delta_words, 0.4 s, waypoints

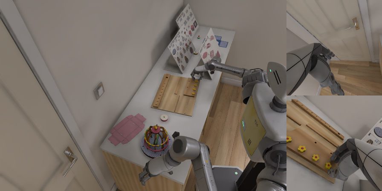R 373 1260 1357, -6 100 2, -94 -7 33, 28, tips 15 29 134, 25 72 136, 7 73 135, -11 44 72. L -7 895 378, 0 100 0, 98 0 22, 104, tips 9 10 133, 25 -112 135, 6 -113 135, -11 -113 131. Base. Camera 1310, -5 73 69, 100 7 0

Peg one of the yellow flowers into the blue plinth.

R left 3 down 13 near 8 tipaway 0 open 1t500500500m500501500r500500500 L right 0 tipaway 0 B500500500
